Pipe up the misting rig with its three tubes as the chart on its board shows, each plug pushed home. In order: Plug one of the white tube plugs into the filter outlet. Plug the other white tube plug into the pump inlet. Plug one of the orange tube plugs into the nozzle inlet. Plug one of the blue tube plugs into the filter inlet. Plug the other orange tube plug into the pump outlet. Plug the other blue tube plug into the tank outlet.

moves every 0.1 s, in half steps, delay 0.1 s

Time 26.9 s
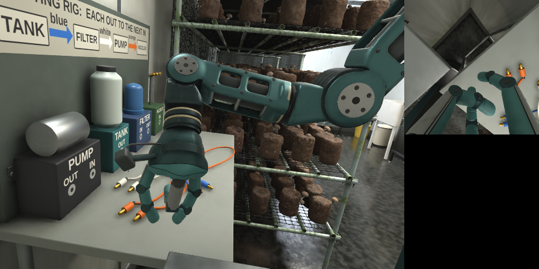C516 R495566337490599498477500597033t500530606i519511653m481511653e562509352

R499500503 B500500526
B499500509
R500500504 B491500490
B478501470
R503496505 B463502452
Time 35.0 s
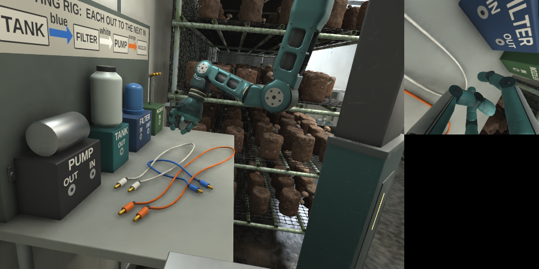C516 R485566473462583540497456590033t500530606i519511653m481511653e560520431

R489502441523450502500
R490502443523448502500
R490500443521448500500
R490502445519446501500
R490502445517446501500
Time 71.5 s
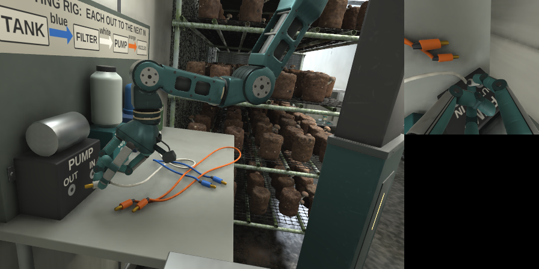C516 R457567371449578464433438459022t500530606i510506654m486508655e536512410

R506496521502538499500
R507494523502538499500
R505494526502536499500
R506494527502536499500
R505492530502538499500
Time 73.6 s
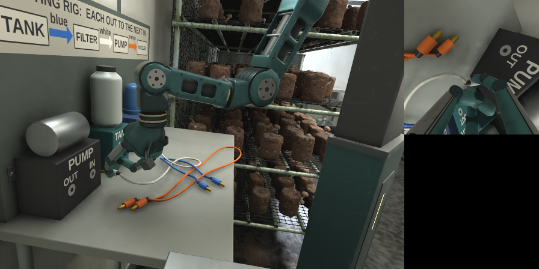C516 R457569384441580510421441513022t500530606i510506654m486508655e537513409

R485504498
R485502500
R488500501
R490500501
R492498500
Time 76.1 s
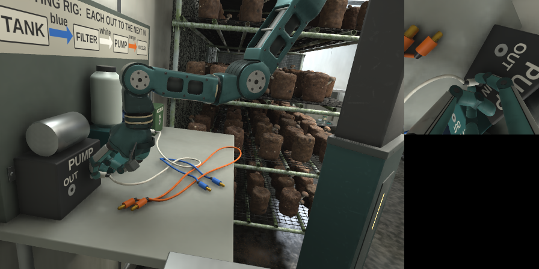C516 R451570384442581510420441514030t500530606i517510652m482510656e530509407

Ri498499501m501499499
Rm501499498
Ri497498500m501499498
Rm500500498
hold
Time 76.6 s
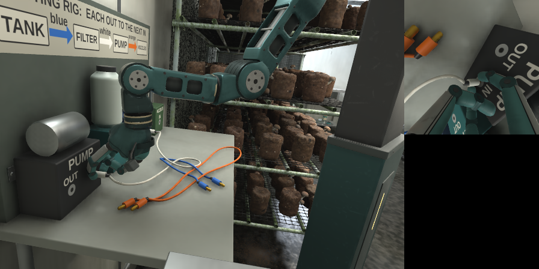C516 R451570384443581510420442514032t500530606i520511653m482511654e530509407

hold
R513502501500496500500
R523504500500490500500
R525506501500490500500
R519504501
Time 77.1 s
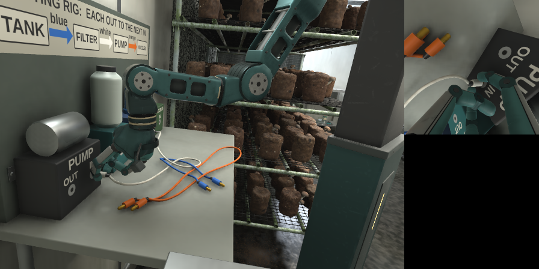C516 R454571384442581507419442510032t500530606i519511653m482511653e532511408

R510502499500498500500
hold
R498500501
hold
hold
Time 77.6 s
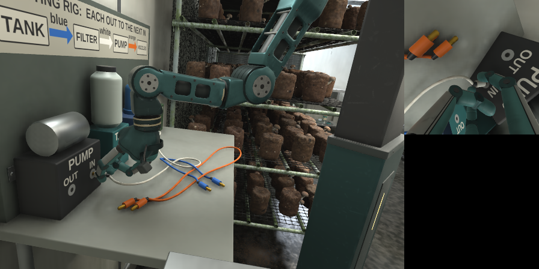C516 R455571384442581507419442509032t500530606i519511653m482511653e535512409

hold
Ri482490494m519489492
Ri478487490m522487490
hold
Ri482490488m523487484
Ri477487482m524486481
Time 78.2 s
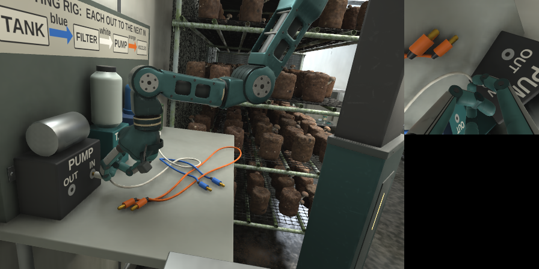C516 R455571384442581507419442509017t500530606i509505651m491505650e535512409

hold
hold
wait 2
R487500498
R475498499
R465494500
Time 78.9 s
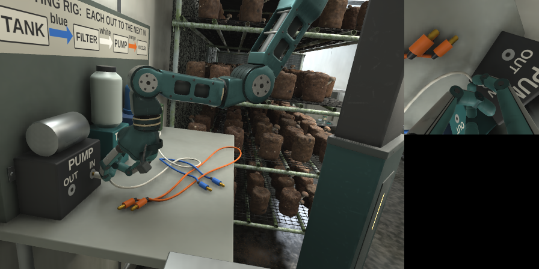C516 R455571384443582507419443509017t500530606i509505651m491505650e534511408

R456494500
R449494498
R451494497
R449492498
R448490500
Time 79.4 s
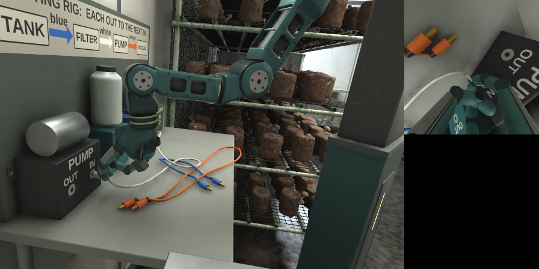C516 R454571384445583507417445509017t500530606i509505650m491505650e530509407

R447492505
R454498507
R489508499500500500500
hold
hold
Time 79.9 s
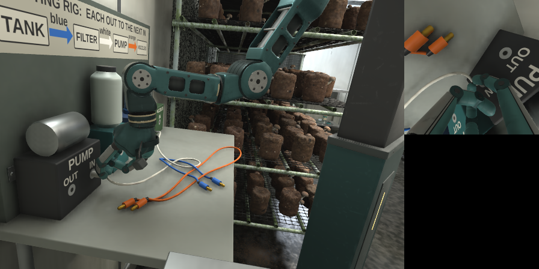C516 R453570384445583507417444509017t500530606i509505650m491505650e530509408

R488504501500500500500
hold
R490504501
R492502500
R494502500
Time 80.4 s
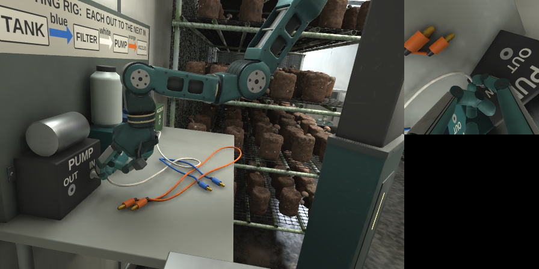C516 R454570384446584507417445509017t500530606i509505650m491505650e530509407

R496500499
R498500501
Ri500500497m501499497
Ri513507498m487507498
hold
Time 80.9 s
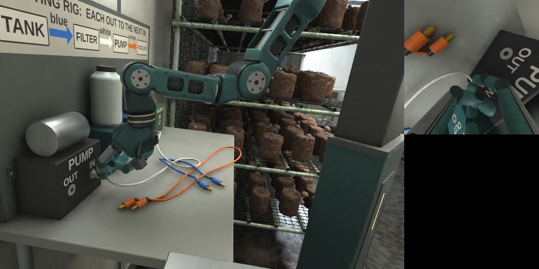C516 R453570384446584507417445509018t500530606i510506649m490506649e531510408

Ri514508498m487507497
Ri505503502m492505501
Ri500500504m499501504
Ri497498504m503499505
Ri496498502
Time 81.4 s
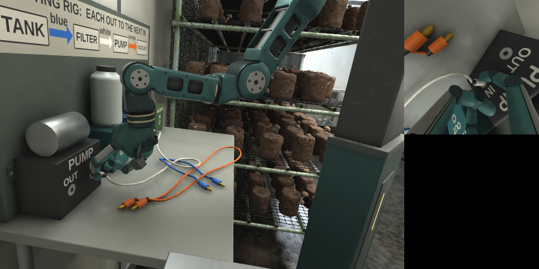C516 R453570384445584507417445509038t500530606i522513651m477513650e531510408

Rm504498501
Rm502499501
R500500500i499500501
hold
hold
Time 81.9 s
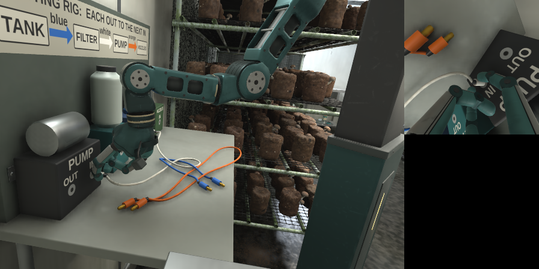C516 R453570384446584507417445509032t500530606i519511652m481511653e531510408

R506482500
R516466497500496500500
R526462497501478502500
R532472497499458504500
R532484497499450504500
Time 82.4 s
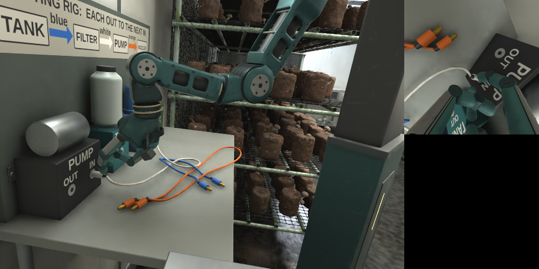C516 R457564383444583501417444500032t500530606i519511653m481511653e534511409

R529494494499448504500
R525500493499448504500
R523504493499448504500
R521508492499450504500
R519512493497450505500
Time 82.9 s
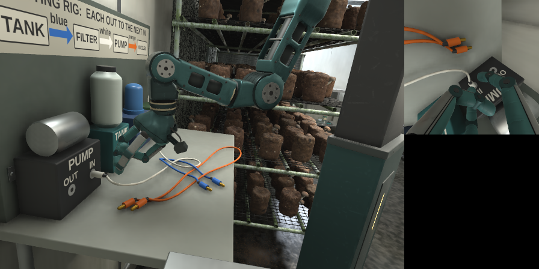C516 R464563381447581474428441464032t500530606i519511653m481511653e542516413

R516516491497448503500
R514520492497448503500
R514524490497450503500
R512526490499456502500
R510526493498466501500
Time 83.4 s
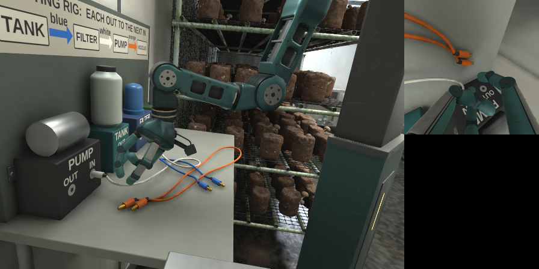C516 R468568378462578451452438438032t500530606i519511653m481511653e545517416

R507524496498478501500
R506516498
R502506499500496500500
hold
hold
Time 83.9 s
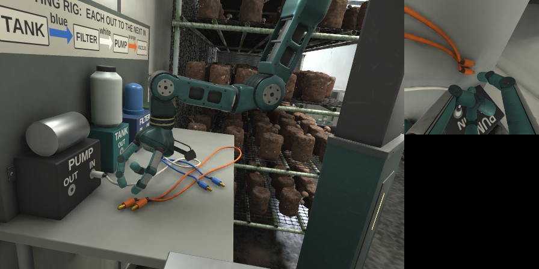C516 R470572377469578445462437432032t500530606i519511653m481511653e545517416

R493510498
R488522495500498500500
R488528495500496500500
R493530498500496500500
R498526499
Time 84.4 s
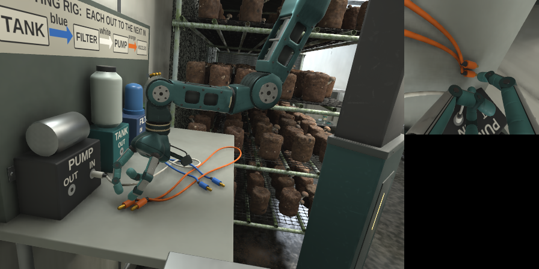C516 R468577376470578445463437432032t500530606i519511653m481511653e542516416

R500522500500498500500
R500516500
R502512501
R509506504
R516504506i500500499
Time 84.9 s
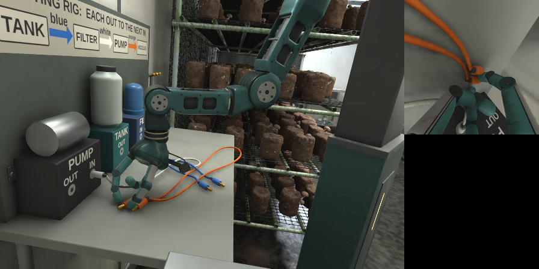C516 R468581376470577444464437431032t500530606i519511653m481511653e541515415

hold
R505500503
R501500502
hold
Ri500500501
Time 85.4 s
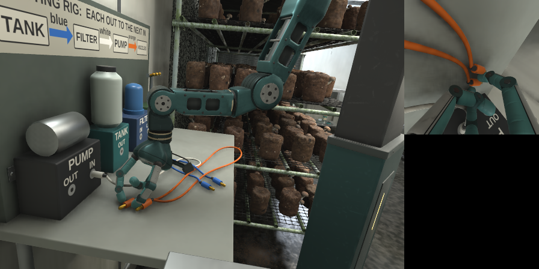C516 R470582377471578444464437431032t500530606i519511652m481511653e543516416

hold
Ri500500502
hold
R502500501
R505500503i499499499
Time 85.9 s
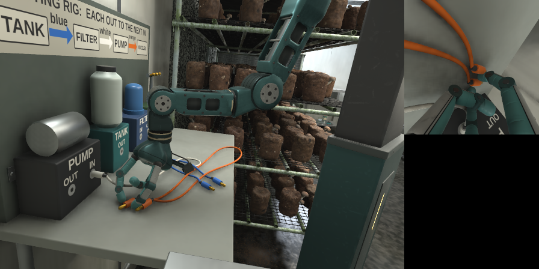C516 R470582377471578444464437431033t500530606i519511654m481511653e543516416

R505500503500502500500i499499498
R505502503i499499497
Ri500500497
hold
Ri502501500
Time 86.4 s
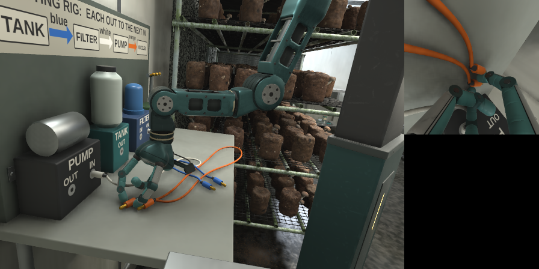C516 R471582377470578445463437431032t500530606i518510651m481511653e544517416

Ri503502502
Ri504502504
Ri503502505
Ri501500504
Ri490494500m515491497
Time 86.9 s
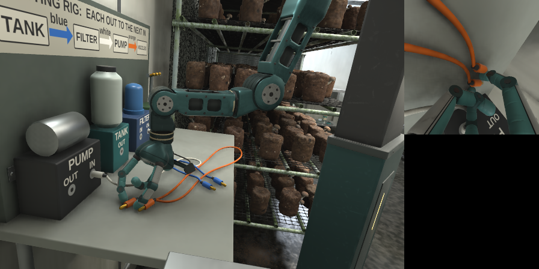C516 R471582377470578445463437431035t500530606i522513655m481511653e544517416

Ri484491497m517490496
Ri476486490
Rm512493495
Rm517490491
Rm522487486
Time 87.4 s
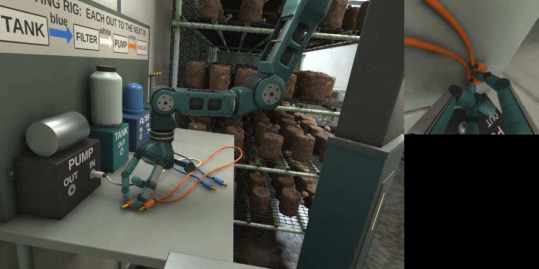C516 R471581377470577444464437432022t500530606i516509656m491505652e544517416

Rm524486483
Rm525486480
hold
Rm525486480
hold
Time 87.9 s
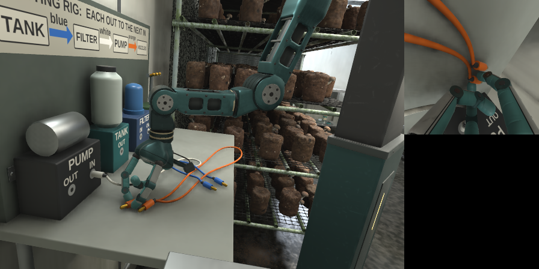C516 R470581377470577444464436432022t500530606i517510656m493504651e544517416

hold
hold
Ri495497495m490506500
Ri513507498m487507499
Ri513507497m487507498
Ri513507497m487508498
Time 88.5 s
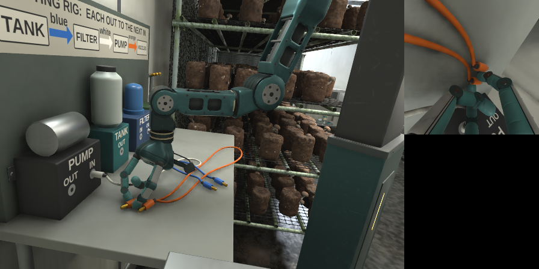C516 R471582377470578444463437432026t500530606i518510654m488507650e544517416

Ri501501497m493504501
Ri493496499m498501502
Ri491495501m501500504
Ri493496501
hold
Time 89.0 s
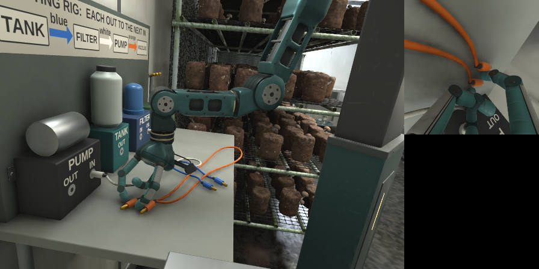C516 R471582377470578445463437432035t500530606i523513652m481511650e544517416

Ri498499500
hold
hold
R502498499500502500500
R504498499
R506498498500502500500
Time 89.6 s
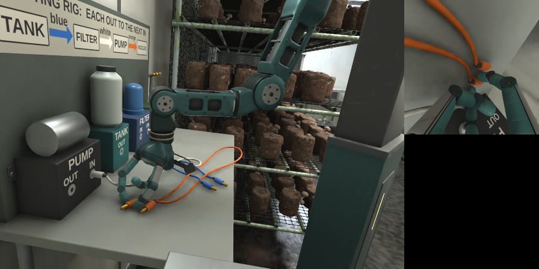C516 R471582377470578445463437432032t500530606i519511652m482510652e544517416

R506498500
hold
hold
hold
Ri483490496m516491496
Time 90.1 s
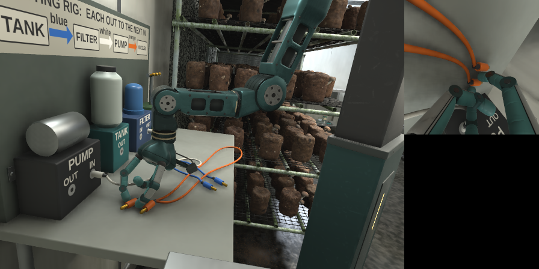C516 R472581377469578445463437432032t500530606i519511652m482511652e546517417

hold
Rm513492497
Ri481489492m518490493
Ri479488489m520488490
Ri479488489
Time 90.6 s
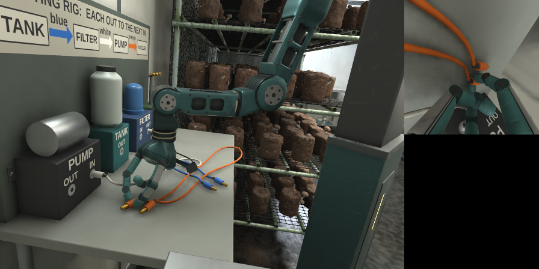C516 R472581377469577445463437432022t500530606i512507654m488507654e546517417

hold
Ri479488488m520489489
hold
hold
R499494498501504498500
R501480498502508499500
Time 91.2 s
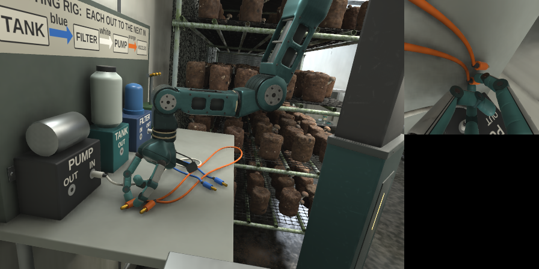C516 R472580377469577445463437432021t500530606i512507654m489507654e546517417

R500462500500512500500
R504458505500516500500
R500458506501516502500
R500470506501514502500
R499484504500508500500
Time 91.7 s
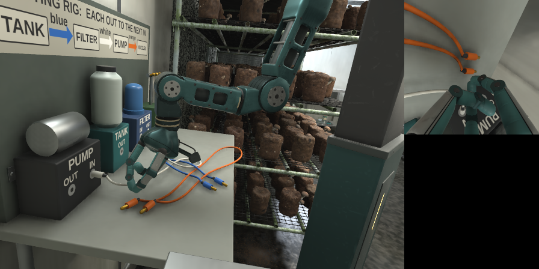C516 R472572378463578449455437436012t500530606i506503652m495503652e548518417

hold
hold
hold
Ri503501499m497502499
Ri513508501m487508501
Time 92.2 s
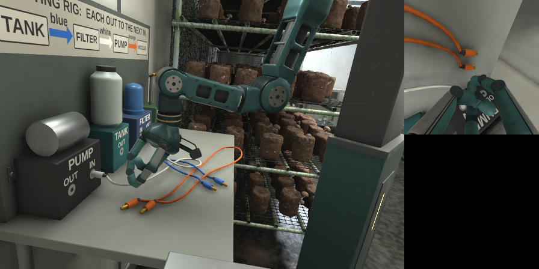C516 R472570379461578450453437438012t500530606i506503652m495503652e548518417

hold
hold
hold
hold
hold
hold
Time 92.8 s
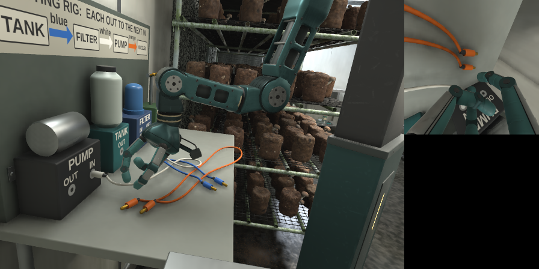C516 R472570379461578450453437438032t500530606i519511653m482511653e548518417

hold
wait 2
R500514494500494500500
R499530490500488500500
R500538492499486498500
R499538496499486498500
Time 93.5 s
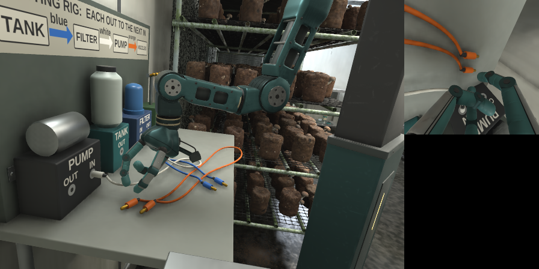C516 R472573377463578449456437436032t500530606i519511653m481511653e548518417

R499534498500488500500
R500528500500492500500
R500518500500496500500
R500512500
R500506500
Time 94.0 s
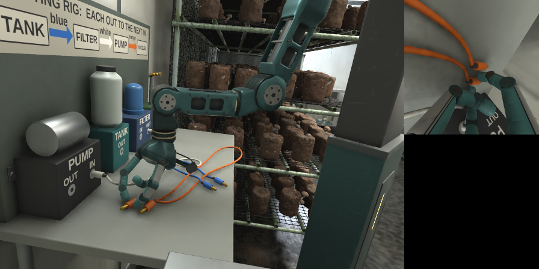C516 R472581377469578446461437433032t500530606i519511653m481511653e545517416

hold
hold
Ri484490496m516491496
hold
Ri484491495m519489494
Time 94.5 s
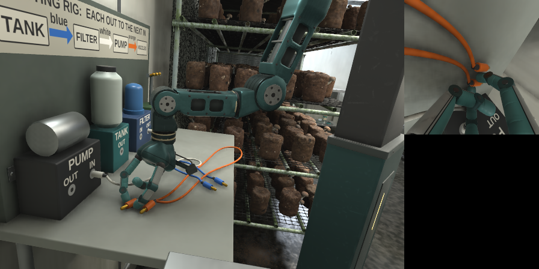C516 R471581377468578446461437433024t500530606i513508652m486508653e545517416

Ri480488491m521488491
Ri479488489m521488489
hold
Ri479488488
hold
hold
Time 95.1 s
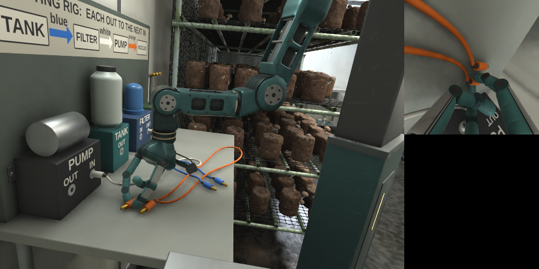C516 R472581377468577445461437433022t500530606i512507654m488507655e545517416

hold
hold
R502488499502504499500
R502468499502508499500
R500452500500512500500
R501452502500516500500
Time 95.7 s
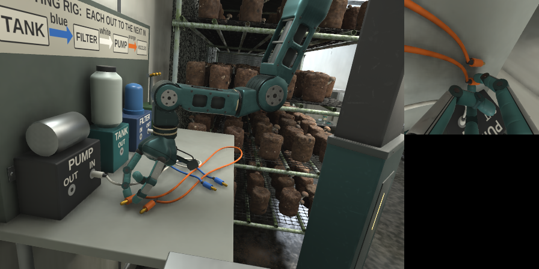C516 R472577377466578447459437434022t500530606i512507654m488507655e546517416

R501470502
R501488502
hold
hold
R499492502500508500500
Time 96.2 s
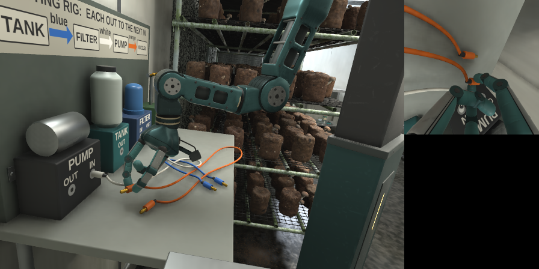C516 R472571377463578449455437436022t500530606i512507654m487507655e548518417

R498480509501518502500
R499468517501528502500
R498464523501534502500
R496468528502536501500
R492476531502538499500
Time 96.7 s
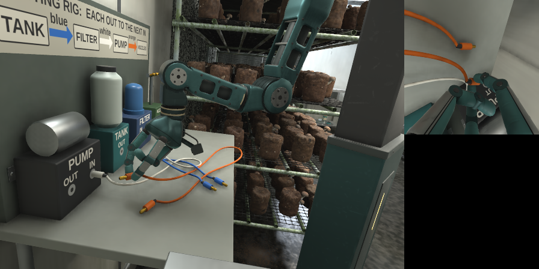C516 R471565381452578459443437447022t500530606i512507654m487507655e550518417

R490484536502538499500
R489492543502538499500
R489496549502538501500
R486496552502538501500
R486498558502538499500
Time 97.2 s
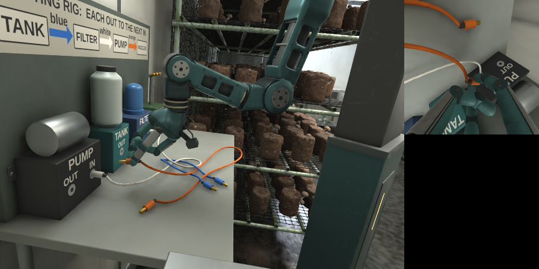C516 R468562393441578479429438468022t500530606i512507654m487507655e551519418

R485498563502538499500
R487498568504538499500
R490498572504538499500
R495500576504538499500
R498500578502538499500
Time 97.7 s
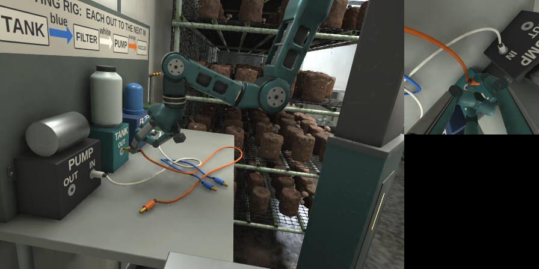C516 R464561411439579501421439492022t500530606i512507655m488507655e550518420

R499502582502536499500
R500502587502534499500
R503502591504528499500
R507500590504520499500
R509500589502514499500
